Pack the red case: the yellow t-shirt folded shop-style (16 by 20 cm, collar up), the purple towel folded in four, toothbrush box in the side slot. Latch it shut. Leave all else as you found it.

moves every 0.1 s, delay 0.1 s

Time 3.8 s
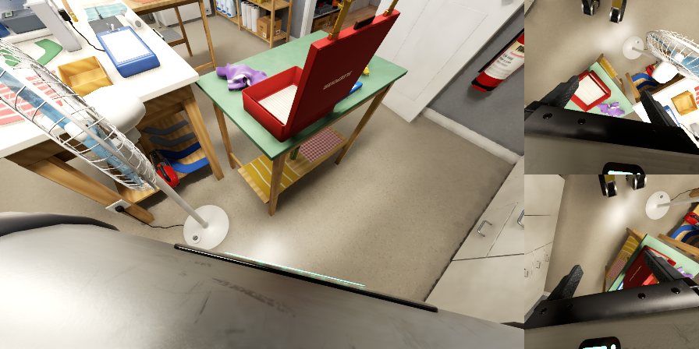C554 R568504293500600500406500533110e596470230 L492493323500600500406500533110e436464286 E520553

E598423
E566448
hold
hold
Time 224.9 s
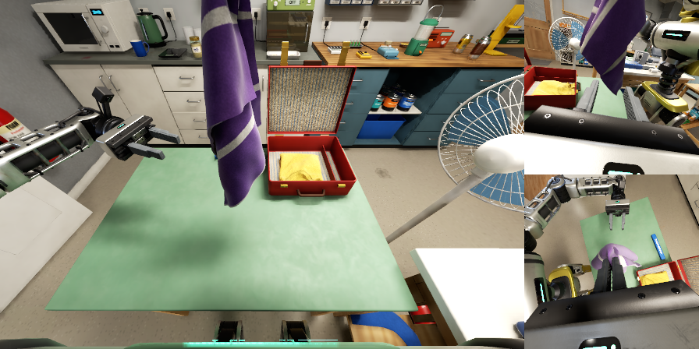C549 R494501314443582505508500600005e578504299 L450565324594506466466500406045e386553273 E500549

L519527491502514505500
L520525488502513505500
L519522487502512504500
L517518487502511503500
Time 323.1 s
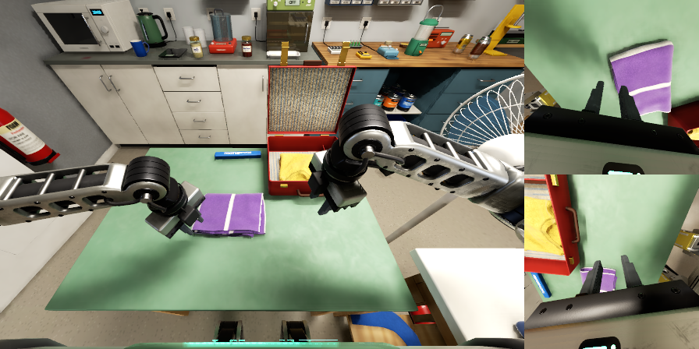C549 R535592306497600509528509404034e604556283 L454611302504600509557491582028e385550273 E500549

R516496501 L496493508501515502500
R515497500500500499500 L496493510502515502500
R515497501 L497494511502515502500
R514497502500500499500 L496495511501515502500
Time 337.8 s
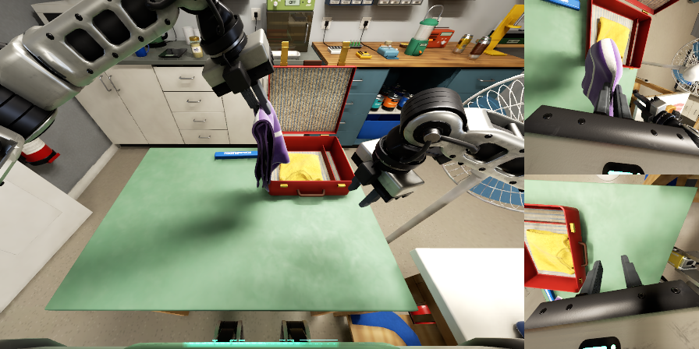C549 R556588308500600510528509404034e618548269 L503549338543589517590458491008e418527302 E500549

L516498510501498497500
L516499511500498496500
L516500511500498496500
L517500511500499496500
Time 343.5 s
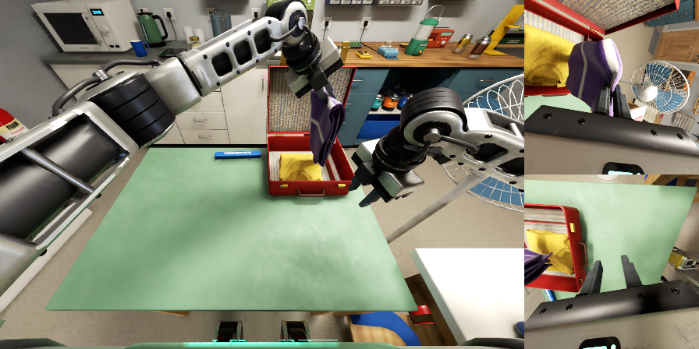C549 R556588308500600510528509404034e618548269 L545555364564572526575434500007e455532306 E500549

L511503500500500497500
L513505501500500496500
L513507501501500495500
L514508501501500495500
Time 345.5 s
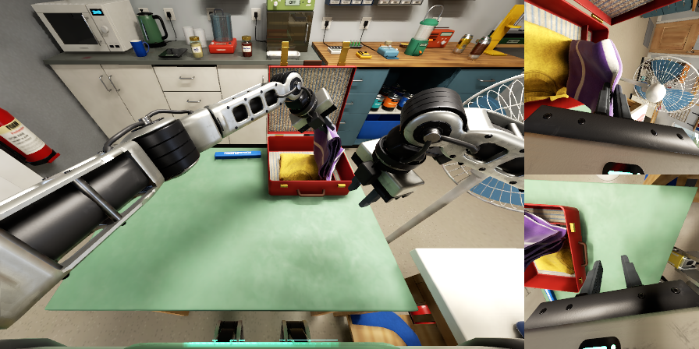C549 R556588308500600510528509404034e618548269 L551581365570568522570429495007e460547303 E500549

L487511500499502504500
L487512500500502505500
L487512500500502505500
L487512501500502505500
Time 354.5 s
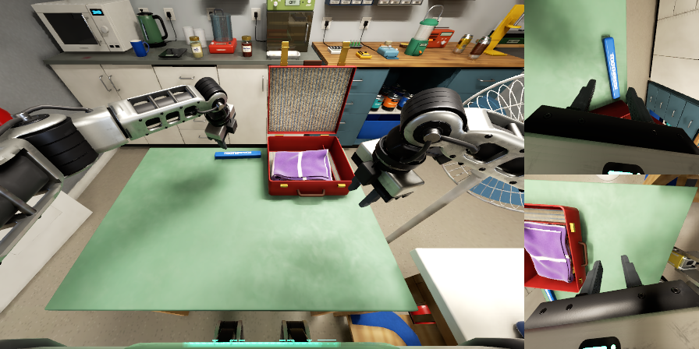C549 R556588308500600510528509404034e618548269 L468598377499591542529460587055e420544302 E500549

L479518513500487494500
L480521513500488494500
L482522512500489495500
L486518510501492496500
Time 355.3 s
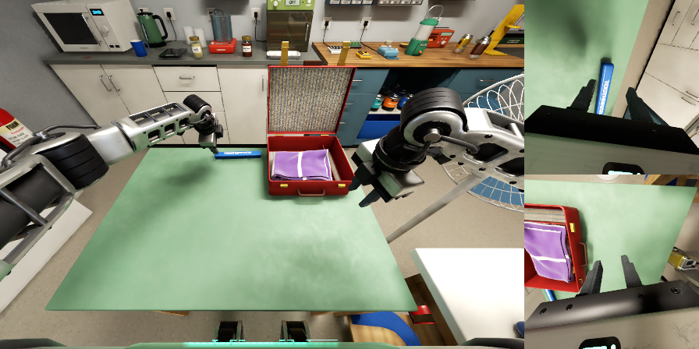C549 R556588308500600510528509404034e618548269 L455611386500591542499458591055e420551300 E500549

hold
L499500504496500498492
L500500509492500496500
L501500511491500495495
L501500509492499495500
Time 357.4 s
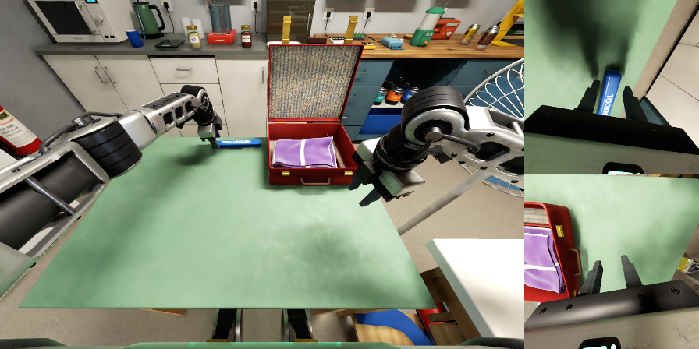C549 R556587308500600510528509404034e618547269 L455611390507595529496471596042e435548304 E500549

hold
L500502500500500500496
L500502500
L500503501
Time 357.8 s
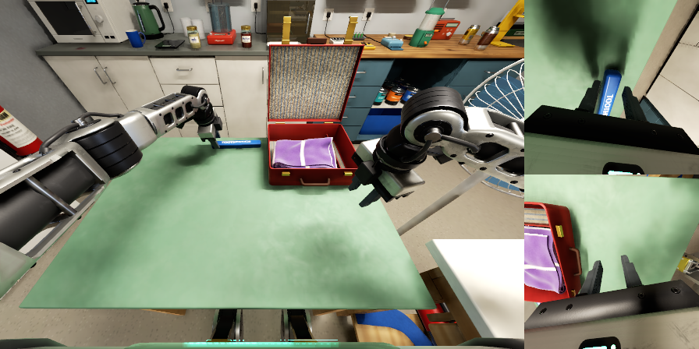C549 R556587308500600510528509404034e618547269 L455612390507595529496471596038e435548304 E500549

L500505501
L501506500
L500506500
L500505501
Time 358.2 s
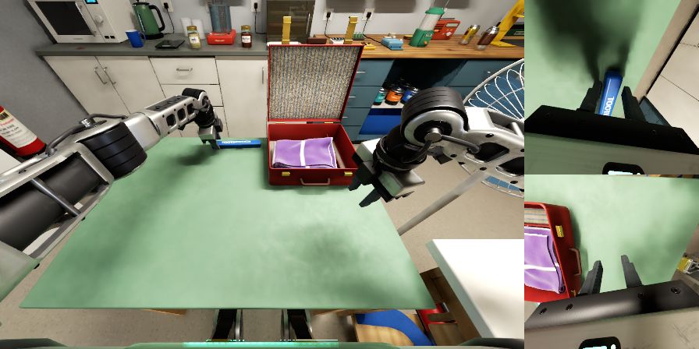C549 R556587308500600510528509404034e618547269 L455614390507595529496471596038e437549304 E500549

L500505501
L500504500
L500503500
hold
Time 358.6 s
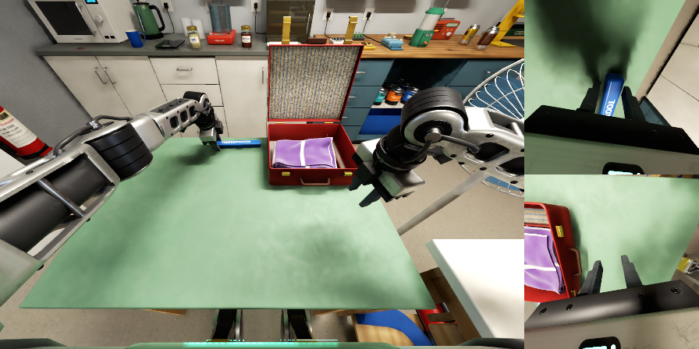C549 R556587308500600510528509404034e618547269 L455615390507595529496471596038e439549304 E500549

hold
hold
hold
L501501500501500500494
hold
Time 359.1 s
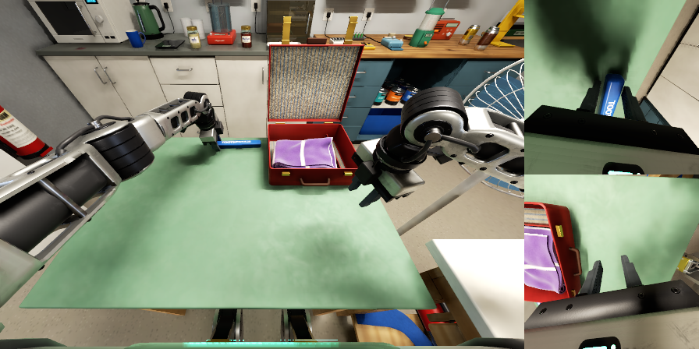C549 R556587308500600510528509404034e618547269 L455616390507595529496471596035e439549304 E500549

L499501500500500500494
hold
L499501500500500500494
hold
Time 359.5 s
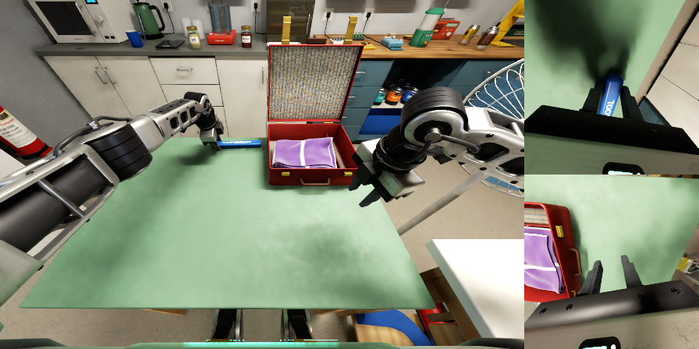C549 R556587308500600510528509404034e618547269 L455616390507595530496471595033e439549304 E500549

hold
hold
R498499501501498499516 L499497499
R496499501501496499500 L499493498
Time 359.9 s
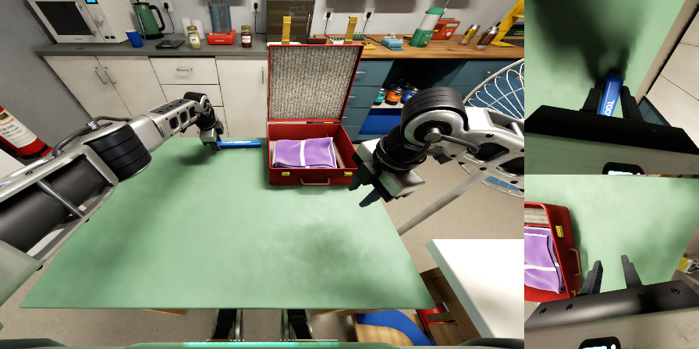C549 R556587308500599510529510405036e618547269 L455615390507595530496470595032e437549304 E500549

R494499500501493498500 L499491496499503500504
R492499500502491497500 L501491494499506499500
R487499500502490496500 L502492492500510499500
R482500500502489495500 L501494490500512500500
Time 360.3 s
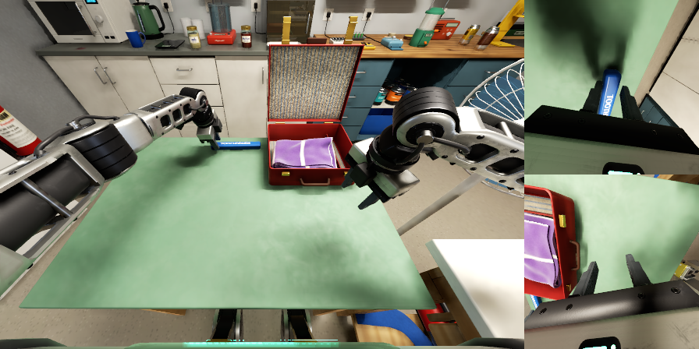C549 R552587308503599513541510410050e615549273 L455611388510595529505471596032e430549303 E500549

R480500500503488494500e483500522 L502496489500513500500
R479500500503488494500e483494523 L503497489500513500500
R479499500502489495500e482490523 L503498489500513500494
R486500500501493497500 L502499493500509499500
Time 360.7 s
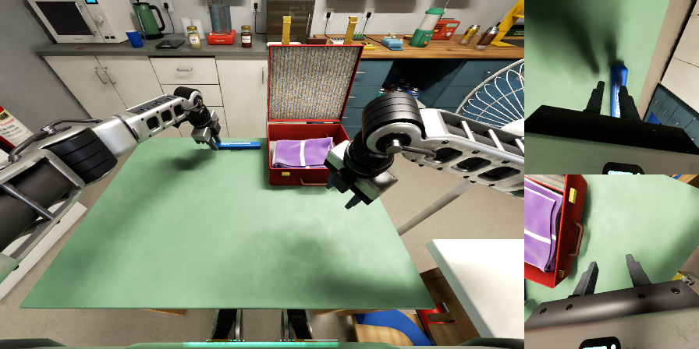C549 R543587308509598517558509419050e607547283 L456610383515595526524471593026e423550301 E500549

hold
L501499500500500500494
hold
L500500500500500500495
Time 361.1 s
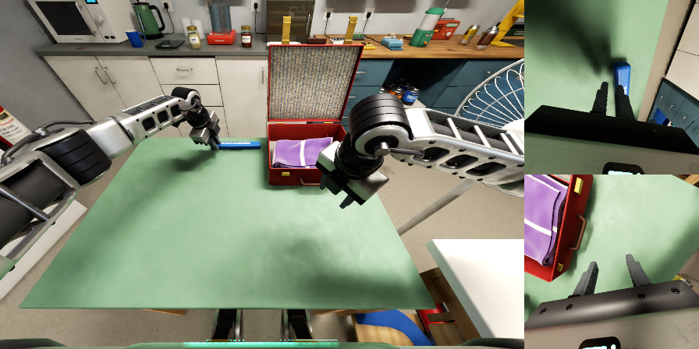C549 R542587308509598518560509420050e606547285 L457610382516595526526471592014e422550301 E500549

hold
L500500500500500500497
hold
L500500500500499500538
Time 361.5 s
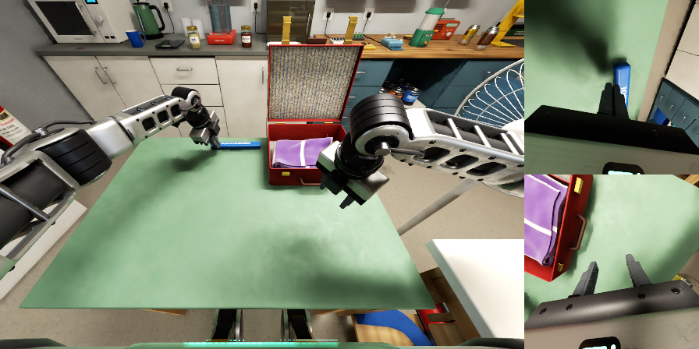C549 R542587308509598518559509420050e606547285 L457610382516595526526471592001e422550301 E500549

L501499502500497501500
L503497504500495502500
L504497506500492503500
L505498508499489503500
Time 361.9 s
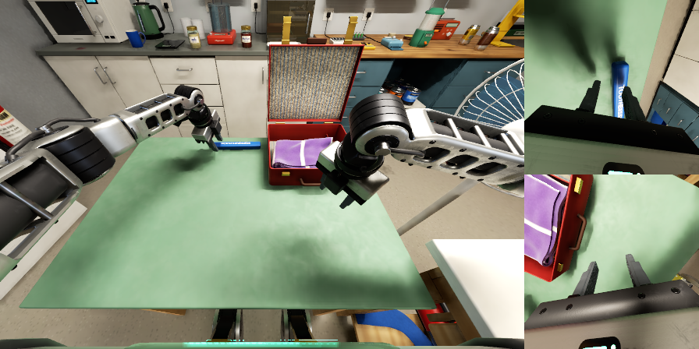C549 R542587308509598518559509420050e606547285 L458609383513596527521471593039e423549302 E500549

L505499508499487503500
L505501508500487504500
L504506508500489503500
L504511507500492502500
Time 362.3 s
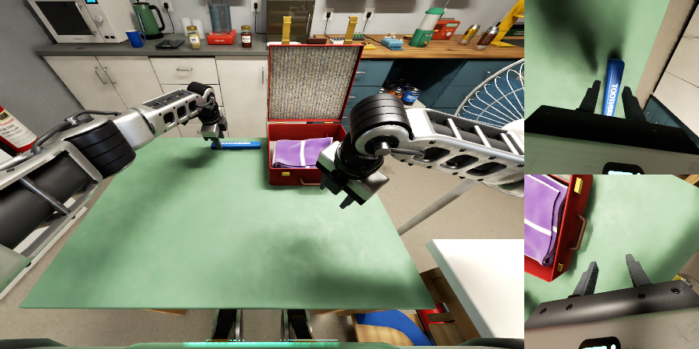C549 R542587308509598518559509420050e606547285 L460609387503596527505472596039e433547304 E500549

L503513504500496501500
L501512502
L500510501
L500507501
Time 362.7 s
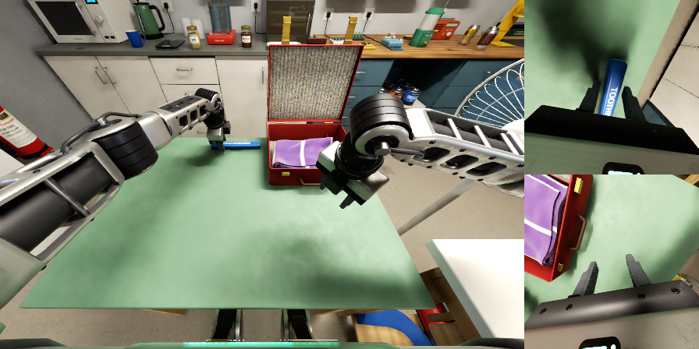C549 R542587308509598518559509420050e606547285 L460614388500596527500473596039e442548305 E500549

hold
hold
L500500499
L500500497499499500500
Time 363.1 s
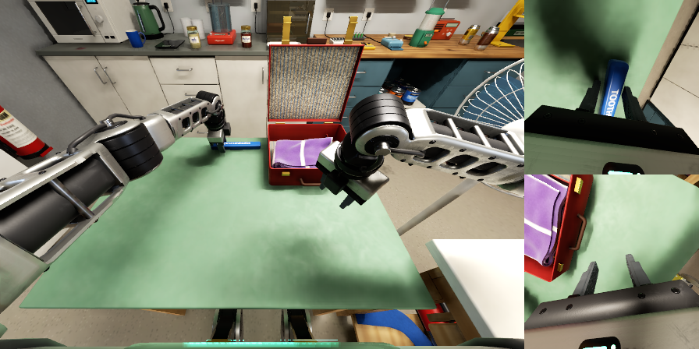C549 R542587308509598518559509420050e606547285 L461616389500596527500473596039e444549305 E500549

L500501495498499500500
L500501492497499500500
L500501490495499500500
L500501488494499500500
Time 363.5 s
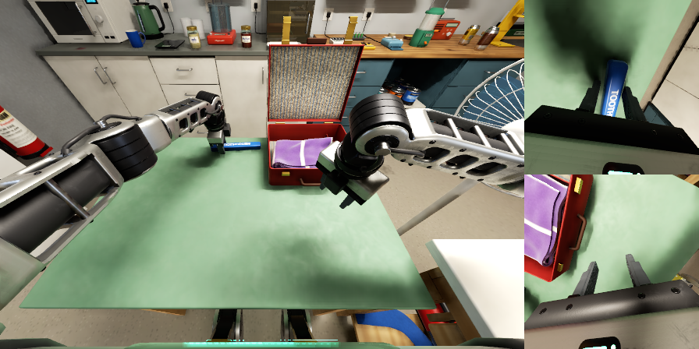C549 R542587308509598518559509420050e606547285 L461616385500597523498477597039e441549305 E500549

L501500486494499500500
L500501485494498500500
L499502486493498500500
L500502486493498500500
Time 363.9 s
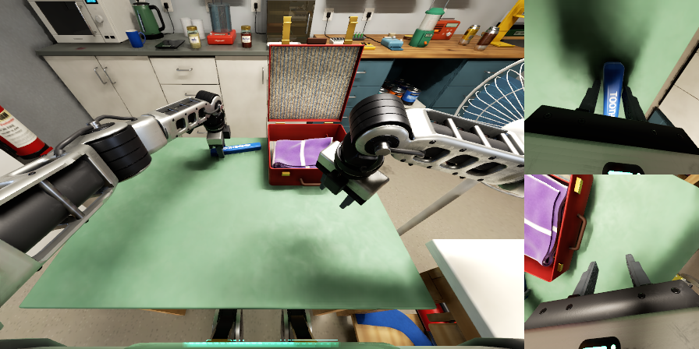C549 R542587308509598518559509420050e606547285 L461616379499599513496487599039e439549304 E500549

L501501486493498499500
L500501486494498499500
L500501486496498500500
L500501487496498500500
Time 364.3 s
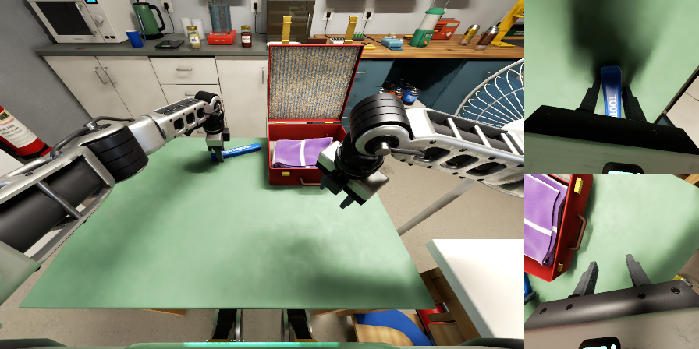C549 R542587308509598518559509420050e606547284 L461617373500600505493495600039e435550304 E500549

L499501489496499500500
L500500492497499500500
L500500494
L500500497
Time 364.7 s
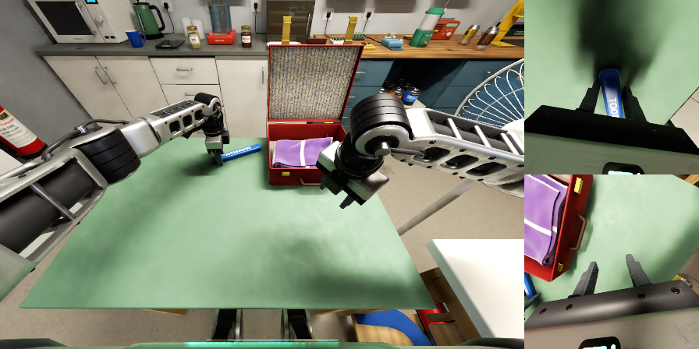C549 R542587308509598518559509420050e606547285 L461617369500600501491499600039e433551303 E500549

hold
hold
L500500500500500500492
hold
hold
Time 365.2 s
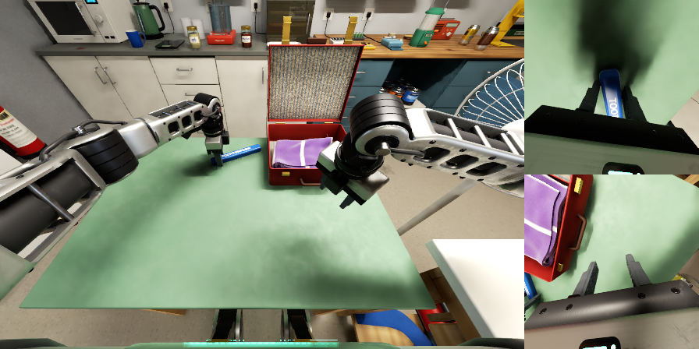C549 R542587308509598518559509420050e606547285 L461617369500600501491499600037e432551303 E500549

L500500500500500500492
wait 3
L500500500500500500492
hold
hold
R497500500501499498500 L497494500500502500500
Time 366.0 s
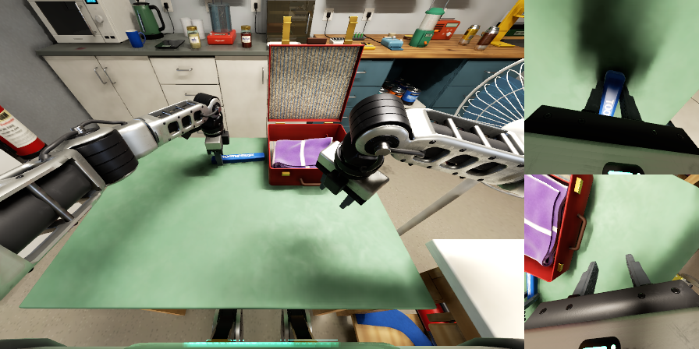C549 R542587308509598518559509420050e606547285 L461617369500600501491499600029e432551303 E500549

R494500500502498497500e494496508 L494489499499505500500
R491500499501496497500e492492510 L495489499499507499500
R489501499501494497500e490492511 L498492498500509499500
R486501500501493497500e487491513 L500494498500512500500
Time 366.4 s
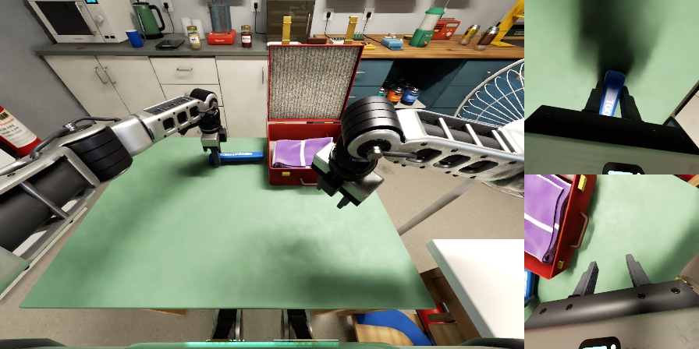C549 R539587308512597520563508423050e602544289 L459613368500600500499500600029e429549303 E500549

R484500500501493498500e485487514 L500496497500513500500
R484500500501493498500e487486513 L501497496500513500500
R485500500501493497500e484487513 L501497495500513500500
R485500500500492498500e484489511 L501497495500513500500
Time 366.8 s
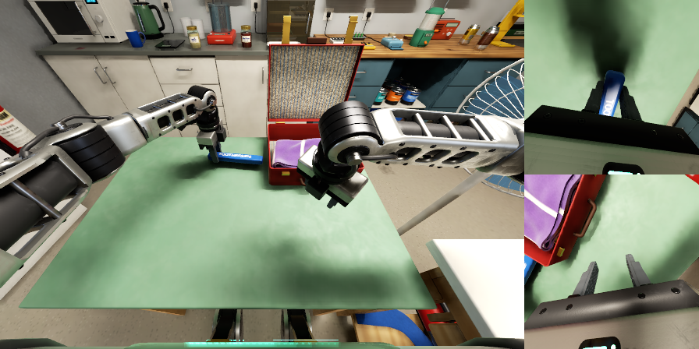C549 R533587308513596523571507430050e598540293 L459612367500600500516500599029e427549303 E500549

R485501500500492498500e484490510 L500499495500513500500
R484501500501492498500e485488510 L501499496500513500500
R484500500501493498500e483490510 L502499495499513500500
R484500500501493498500 L502498495499513500500
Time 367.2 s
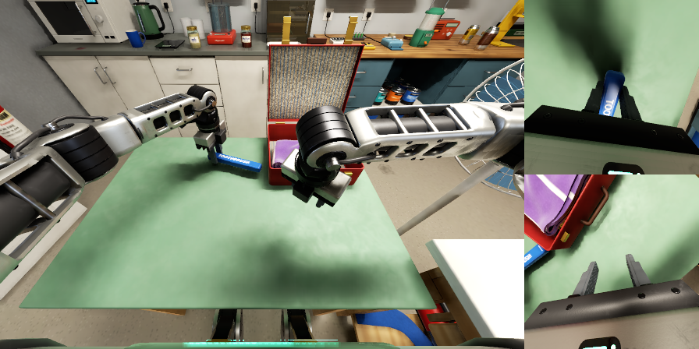C549 R525587308514596526580505440050e588534299 L460611365500600500538500592029e424549302 E500549

R483500501502492498500 L503497496500513499500
R482500501502492499500 L505496495500513499500
R482502501502492499500 L506498495500513500500
R482502501501492498500 L507499495500513500500
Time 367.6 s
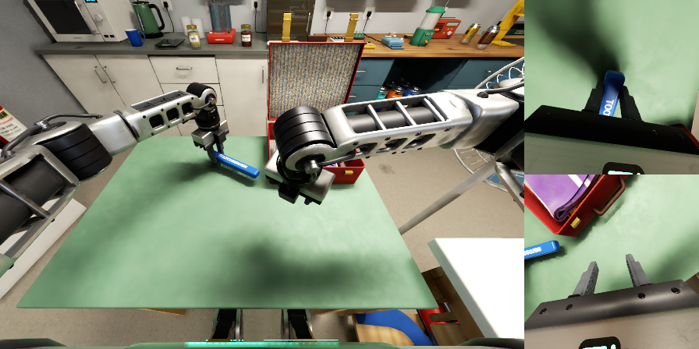C549 R518586309513594530586504450050e581532303 L461608363500600500556500583029e423547302 E500549

R482501501501492498500 L508498495500512500500
R482501501502492499500 L509498495500513500500
R482502501502492499500 L510498495500513500500
R482502501502492499500 L511499495500513500500
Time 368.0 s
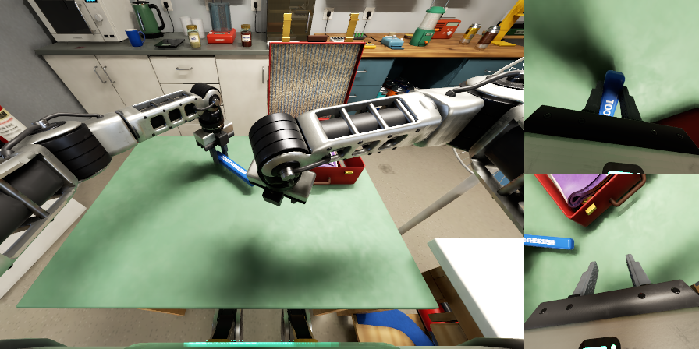C549 R509587309512593534592502461050e573532305 L465607361500600500572500570029e423547302 E500549

R482501501502492499500 L510499495500513500500
R483502501502493499500 L509499495500513500500
R483502501502493499500 L509499495500513500500
R483502501501493499500 L509499496500513500500
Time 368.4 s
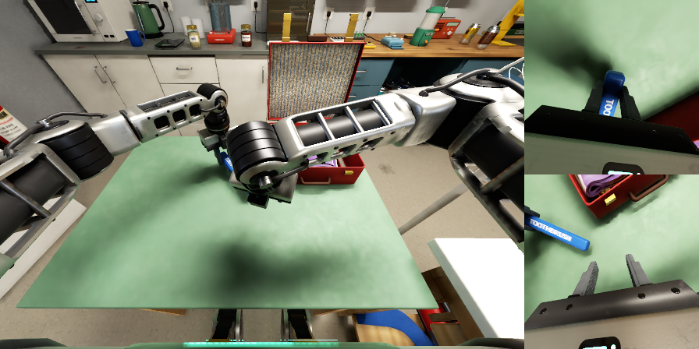C549 R502588310510592538596501472050e565532306 L469607358500600500584500554029e424547302 E500549

R483503501501493499500 L509499496500513500500
R483503502501493500500 L509499495500513500500
R484503503501493500500 L509499495500513499500
R484504503501494500500 L510499496499513499500
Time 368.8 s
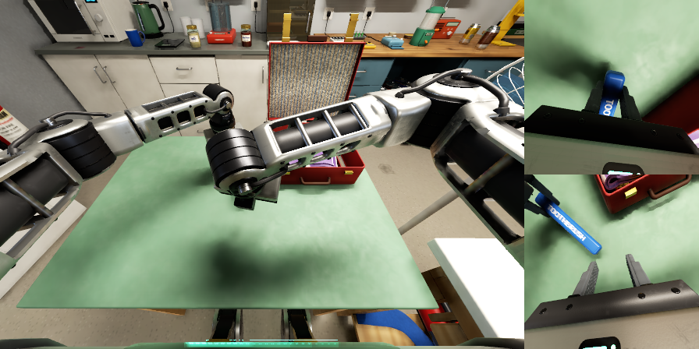C549 R495589310507592540598501481050e561532307 L473607357500600500592500538029e425547303 E500549

R484505503500494500500 L510499496499513500500
R484505503500493500500 L510499496500513500500
R484504503501493500500 L510499496500512500500
R486504504501494500500 L509499497500511500500
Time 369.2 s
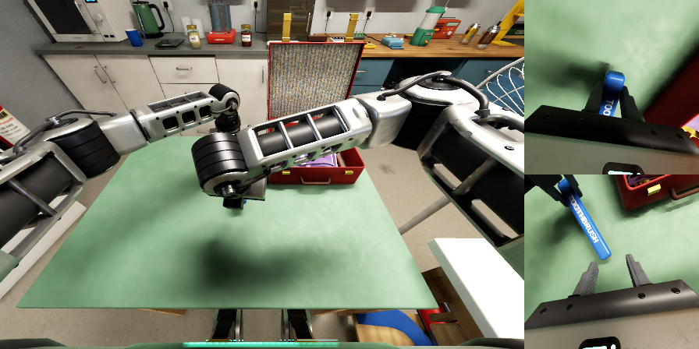C549 R488591312504591541600500491050e555533307 L477606355500600500598500519029e427547303 E500549

R488504503501495500500 L508499497500511500500
R491503502501496500500 L507499498500509500500
R493502502501497500500 L505499498500505500500
L502500499500502500500
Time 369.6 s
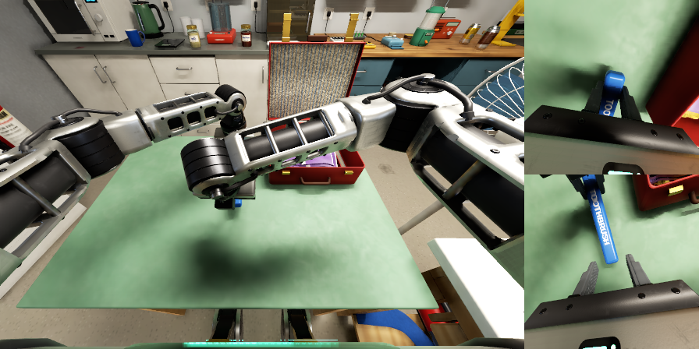C549 R482593313500591542600500500050e551534307 L481606353500600500600500502029e429546304 E500549

R499500500
hold
R500500500
R500501500500500500492
R500503502
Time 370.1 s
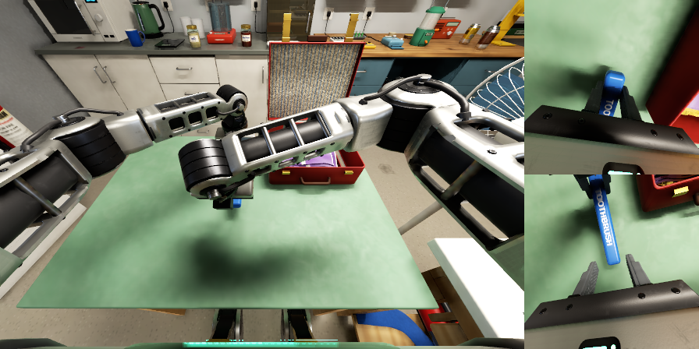C549 R481593313500590543600500500050e551534307 L481606353500600500600500501029e429546304 E500549

R501506503
R501509505
R501512506499499500500
R501515507
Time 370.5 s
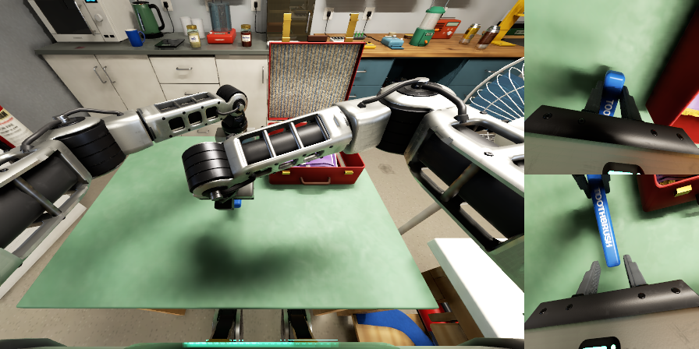C549 R482596315500591542600500500042e552536307 L481606353500600500600500501029e429546304 E500549

R500516507
R500515506
R500513505
R500511504
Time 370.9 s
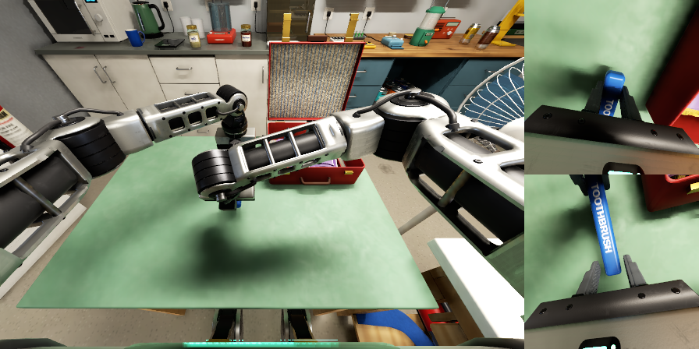C549 R482603318500591542600500501042e552540307 L481606353500600500600500501029e429546304 E500549

R500507503
R500504501
hold
hold
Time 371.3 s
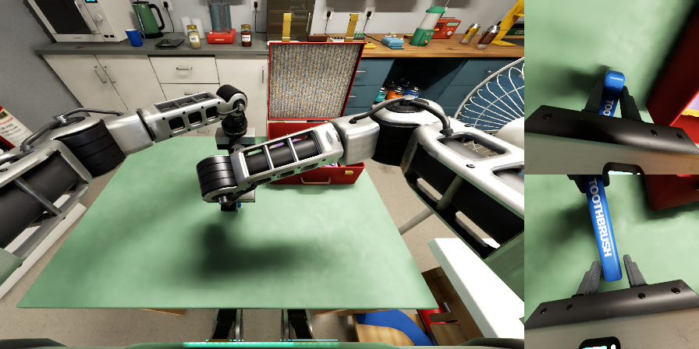C549 R482605319500591542600500501042e552541306 L481606353500600500600500501029e429546304 E500549

hold
R500500500500500500492
hold
R500500500500500500492
hold
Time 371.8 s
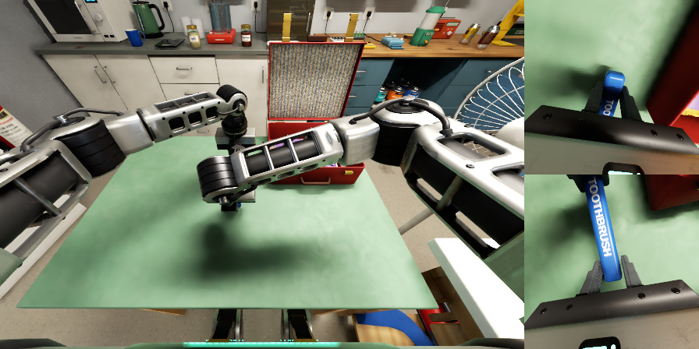C549 R482605319500591542600500501030e552541306 L481606353500600500600500501029e429546304 E500549

R500500500500500500492
hold
R500500500500500500492 L500500500500501500500
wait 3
L500500500500500500519
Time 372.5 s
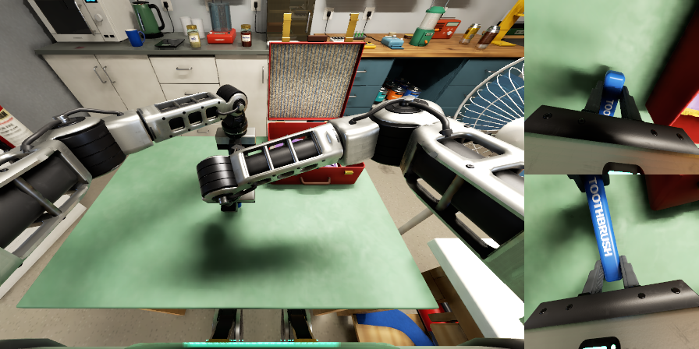C549 R482605319500591542600500501029e552541306 L481606353500600500600500501029e429546304 E500549

hold
hold
hold
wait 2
L499493501
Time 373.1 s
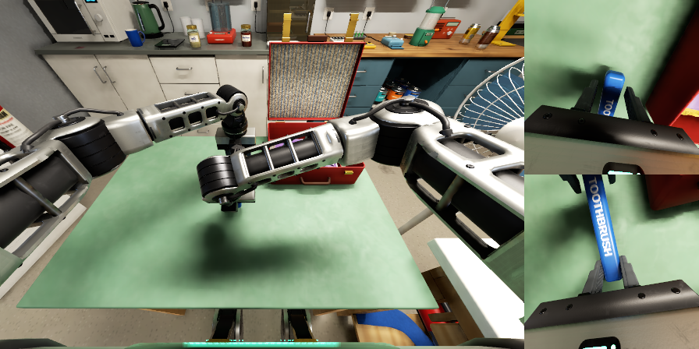C549 R482606319500591542600500501029e552541306 L481606353500600500600500501048e429546304 E500549

L499485503500501500500
R500499500501500500500 L498478503501501499500
R501498500 L496475502503500498500
R500495500 L486474501507500496500
